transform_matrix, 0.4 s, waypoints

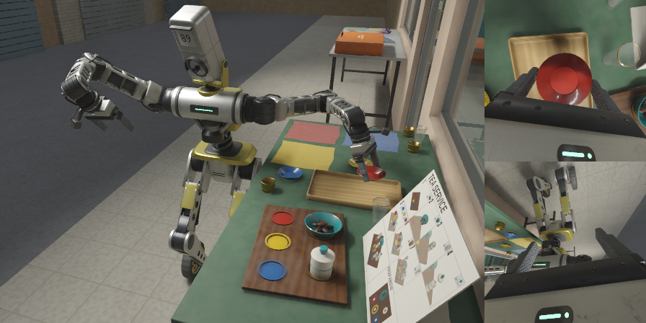R 369 -217 265, -57 17 -81, -10 -99 -14, 110. L 130 644 110, 14 41 -90, 95 -32 0, 99. Base. Camera 1401 568 755, -85 -27 -45, -31 95 0
right matrix: 0.818 -0.097 -0.566 0.369 0.002 -0.985 0.172 -0.217 -0.575 -0.143 -0.806 0.265; gripper: 0.110
left matrix: 0.287 0.948 0.136 0.130 0.855 -0.317 0.411 0.644 0.432 -0.002 -0.902 0.110; gripper: 0.099
base: 0.000 0.000 0.000

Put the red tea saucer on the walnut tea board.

right matrix: 0.819 -0.097 -0.566 0.369 0.003 -0.985 0.173 -0.217 -0.574 -0.143 -0.806 0.265
left matrix: 0.514 0.824 0.240 0.203 0.744 -0.567 0.354 0.507 0.428 -0.004 -0.904 0.110; gripper: 0.095
